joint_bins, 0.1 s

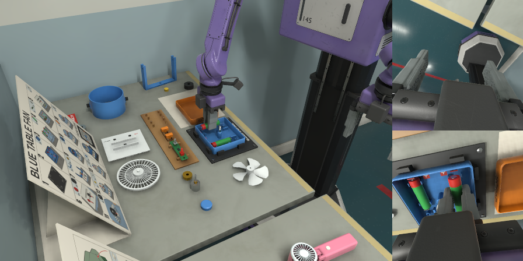R joints 124 -14 11 93 7 -35 41, 499 -105 47, 0 0 -100, -22 -98 0, 17. L joints 163 17 -9 123 -10 -46 16, 410 334 207, 0 0 -100, 0 -100 0, 94. Torso joints 785. Base. Camera 1068 515 668, -50 -61 -61, -77 63 0

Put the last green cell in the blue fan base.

127 127 128 127 129 128 129 0 128 128 128 128 128 128 128 255 128 128 128 128
